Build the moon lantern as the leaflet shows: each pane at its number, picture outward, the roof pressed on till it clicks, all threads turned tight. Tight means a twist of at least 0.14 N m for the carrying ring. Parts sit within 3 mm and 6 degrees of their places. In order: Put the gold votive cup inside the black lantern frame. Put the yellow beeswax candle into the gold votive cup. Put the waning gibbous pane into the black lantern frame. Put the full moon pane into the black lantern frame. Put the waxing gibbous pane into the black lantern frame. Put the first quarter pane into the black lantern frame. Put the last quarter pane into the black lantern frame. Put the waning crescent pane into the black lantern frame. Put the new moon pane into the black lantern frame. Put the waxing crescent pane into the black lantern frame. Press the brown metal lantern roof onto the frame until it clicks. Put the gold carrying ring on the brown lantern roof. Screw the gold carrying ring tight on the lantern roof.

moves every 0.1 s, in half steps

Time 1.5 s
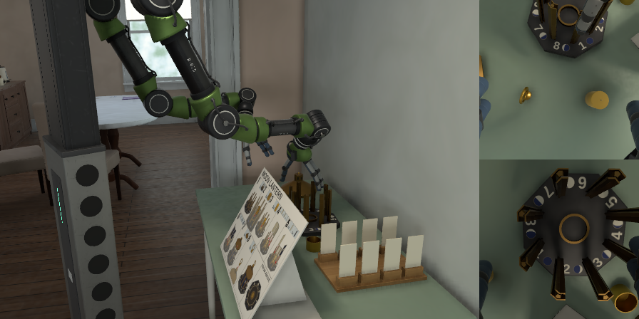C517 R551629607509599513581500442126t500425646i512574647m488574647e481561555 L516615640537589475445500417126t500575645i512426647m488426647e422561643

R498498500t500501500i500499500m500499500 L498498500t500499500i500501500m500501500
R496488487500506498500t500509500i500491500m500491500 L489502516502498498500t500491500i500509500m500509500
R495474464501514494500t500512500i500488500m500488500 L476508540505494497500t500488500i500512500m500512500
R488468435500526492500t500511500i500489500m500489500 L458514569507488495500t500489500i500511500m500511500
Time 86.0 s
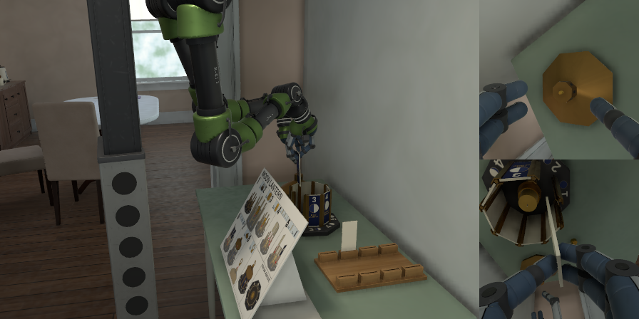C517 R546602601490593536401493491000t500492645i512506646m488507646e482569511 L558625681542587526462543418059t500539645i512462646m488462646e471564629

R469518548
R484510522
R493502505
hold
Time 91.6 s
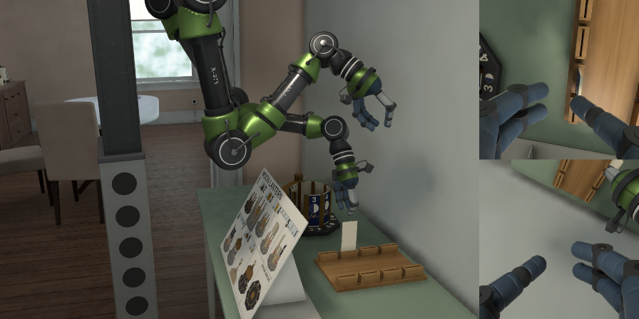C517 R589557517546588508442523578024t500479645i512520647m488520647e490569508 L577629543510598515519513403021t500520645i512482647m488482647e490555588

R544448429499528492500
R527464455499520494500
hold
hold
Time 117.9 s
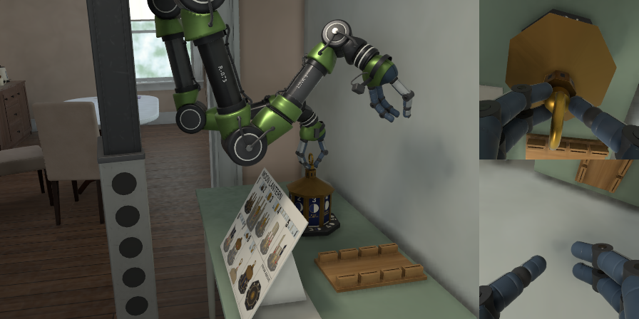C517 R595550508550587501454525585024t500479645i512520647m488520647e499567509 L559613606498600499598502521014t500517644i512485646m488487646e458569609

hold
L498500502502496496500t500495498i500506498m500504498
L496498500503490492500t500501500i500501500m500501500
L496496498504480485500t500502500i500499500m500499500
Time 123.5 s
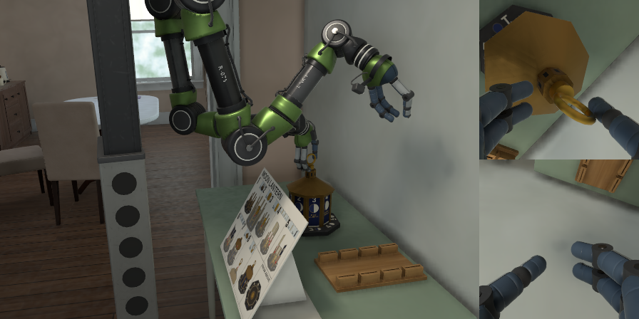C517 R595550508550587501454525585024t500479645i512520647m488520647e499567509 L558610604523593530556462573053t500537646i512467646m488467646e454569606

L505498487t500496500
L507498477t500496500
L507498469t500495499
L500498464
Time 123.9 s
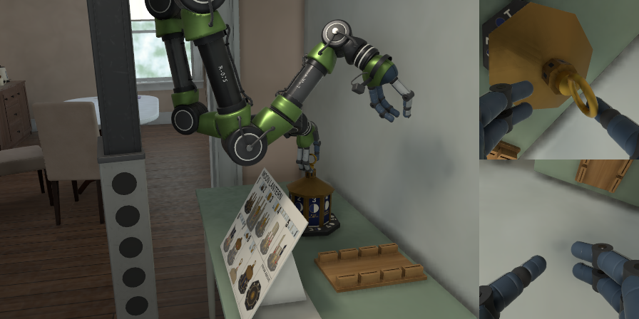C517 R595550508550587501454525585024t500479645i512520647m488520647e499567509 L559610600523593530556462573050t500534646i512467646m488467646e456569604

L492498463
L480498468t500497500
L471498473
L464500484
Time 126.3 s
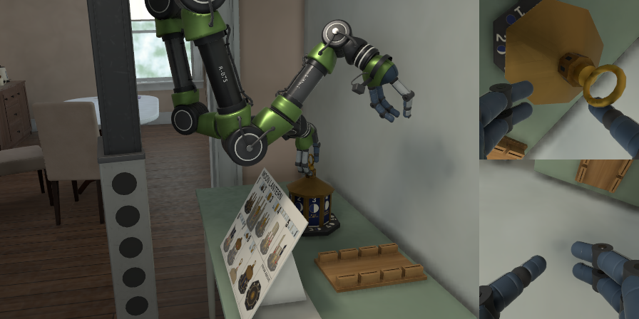C517 R595550508550587501454525585024t500479645i512520647m488520647e499567509 L557610595523593530557462573052t500537645i512467646m488467646e456569604

L459498493t500495500
L458500505
L461500514t500496500
L469500526
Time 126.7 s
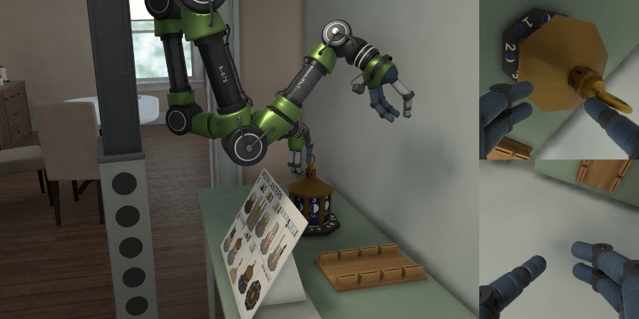C517 R595550507550587501454525585024t500479645i512520647m488520647e499567509 L551610596523593529557462573048t500532645i512467646m488467646e452569606

L478500533
L488500540
L501500540t500501500
L512498537
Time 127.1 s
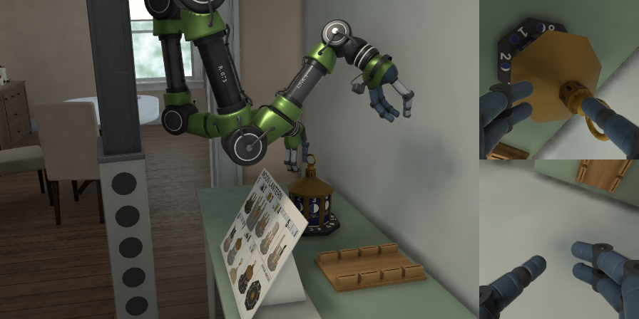C517 R595550508550587501454525585024t500479645i512520647m488520647e499567509 L549611601523593529557463573046t500530645i512467646m488467646e448570608

L524498532t500504501
L531500521
L535500510t500505501
L534500500t500505500
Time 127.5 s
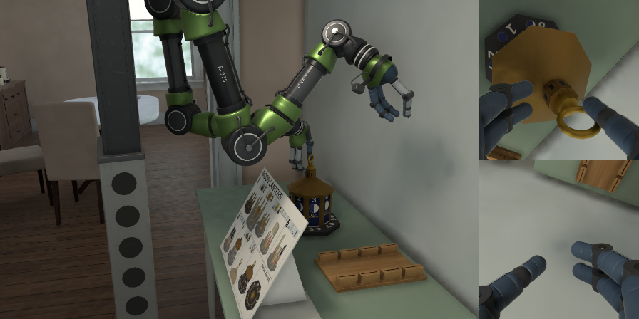C517 R595550508550587501454525585024t500479645i512520647m488520647e499567509 L554611605523593530557463573048t500533646i512467646m488467646e450570607

L529498493
L517498492t500503500
L506498497
L493500507
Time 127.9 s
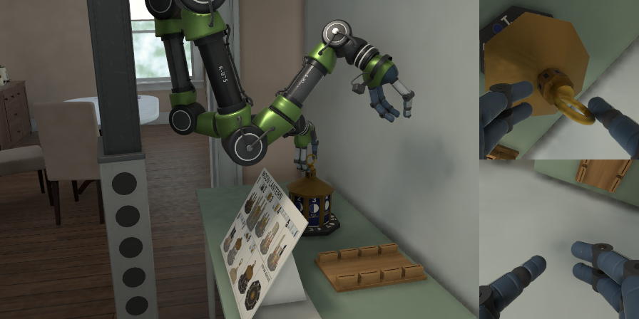C517 R595550508550587501454525585024t500479645i512520647m488520647e499567509 L558611604523593530557463573053t500537646i512467646m488467646e454569606

L485498514t500499499
L483498514t500498499
Lt500498500
hold
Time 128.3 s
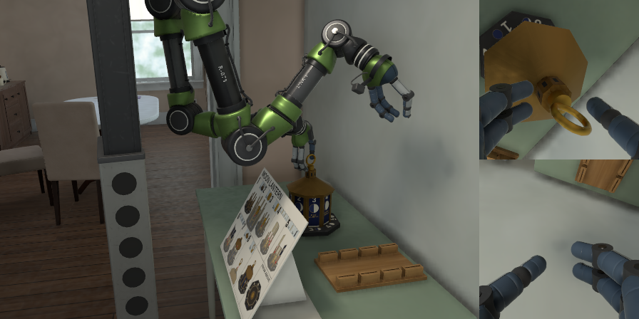C517 R595550508550587501454525585024t500479645i512520647m488520647e499567509 L556610606523593529557463573051t500535645i512467646m488467646e452569607

Lt500499500
L498500500
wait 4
L496498502
hold
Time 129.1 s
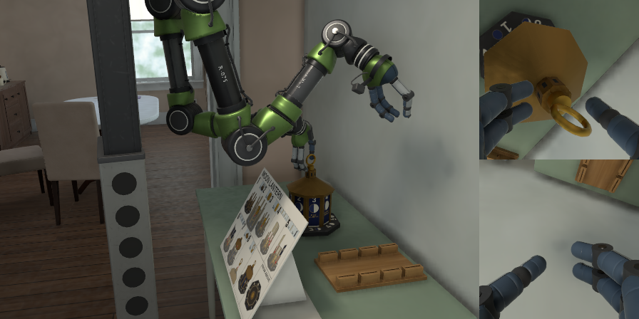C517 R595550508550587501454525585024t500479645i512520647m488520647e499567509 L555611606523593530557463573050t500534645i512467646m488467646e452569607

hold
hold
L502498500496478502500t500496500i500504500m500504500
L508494501493454505500t500488500i500512500m500512500
L516492500487434508500
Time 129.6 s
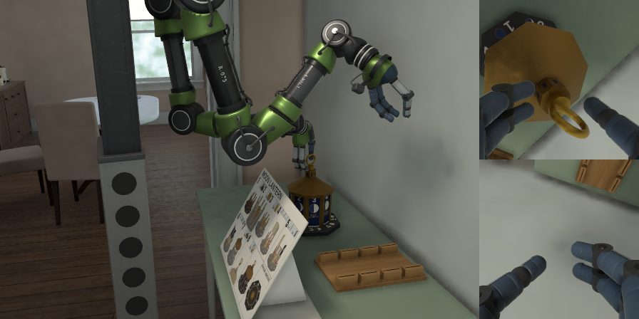C517 R595550508550587501454525585024t500479645i512520647m488520647e499567509 L556610606519593530550464579043t500530645i512471647m488471646e455569605

L518490502481424508500t500488500i500512500m500511500
L518490502477422509500t500496499i500503499m500503499
L517488504475426507500t500485495i500512497m500511497
L513488505472438505500t500498500i500502500m500502500
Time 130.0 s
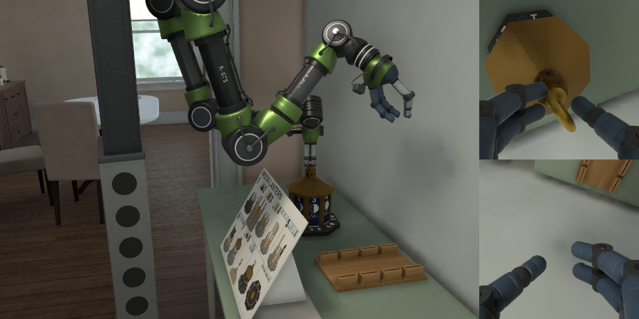C517 R595550508550587501454525585024t500479645i512520647m488520647e499567509 L559609606504597523512477596021t500518644i512481646m488481645e472565601

L509488507472450501500t500488496i500511497m500509498
L505490507472464499500t500481490i500519492m500515494
L503492506474476499500t500475486i500522490m500520491
L500494502478486499500t500487493i500513494m500512495
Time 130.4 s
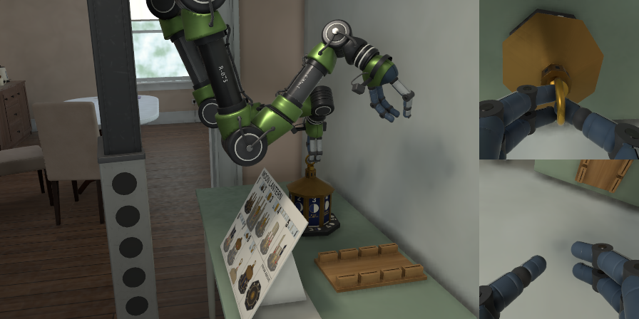C517 R595550508550587501454525585024t500479645i512520647m488520647e499567509 L560608607499600507488492599000t500503638i512492642m488492642e478563602

L500492502484494498500t500496500i500506499m500506499
L500492502t500502503i500500501m500501501
L500494502496500498500t500507504i500494503m500497502
L500496500t500510504i500493503m500495502
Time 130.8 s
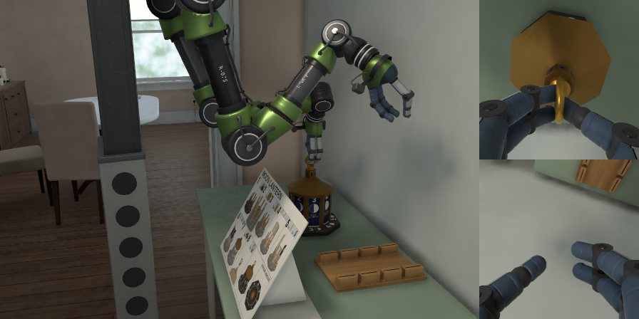C517 R595550508550587501454525585024t500479645i512520647m488520647e499567509 L560608607500600500485500599000t500505641i512493643m488491644e478563604

Lt500506503i500496502m500497502
Lt500506503i500495502m500496502
Lt500506502i500495501m500496501
L498500500500506500500t500505501m500497501
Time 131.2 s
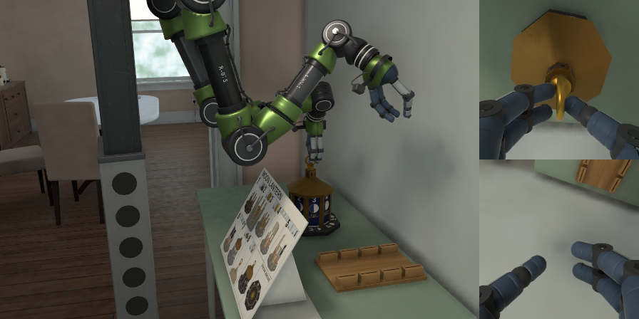C517 R595550508550587501454525585024t500479645i512520647m488520647e499567509 L561608607500600500486500599011t500514645i512487646m488486646e478563604

L498500500500516500500
L498500500500528500500
L498498500500538500500
L498498498500544500500
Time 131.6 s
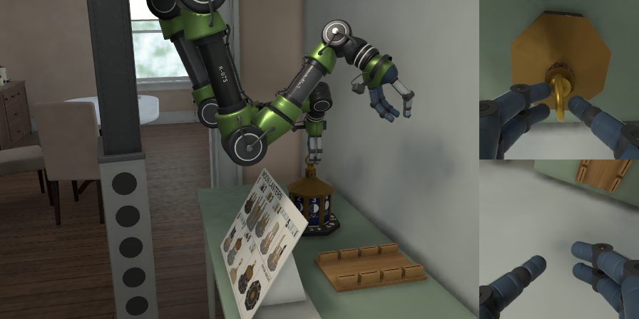C517 R595550508550587501454525585024t500479645i512520647m488520647e499567509 L561608607500600500498500600016t500517645i512484646m488484647e477564604

L496500498500548500500
L496500498500550498500
L496498498500550498500
L496498498500550498500
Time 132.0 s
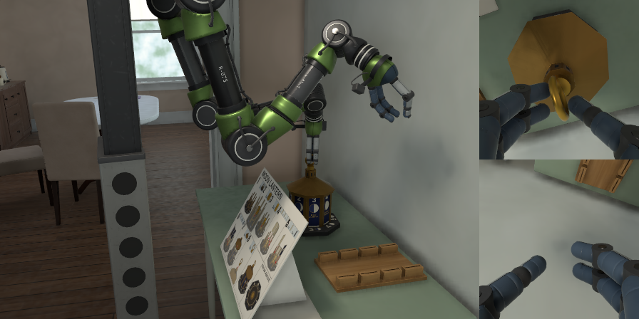C517 R595550508550587501454525585024t500479645i512520647m488520647e499567509 L561608606500600500526500596016t500517645i512484646m488484647e472565604

L498498498500550500500
L496500498500550500500
L496498498500550500500
L496500498500550498500t500499500
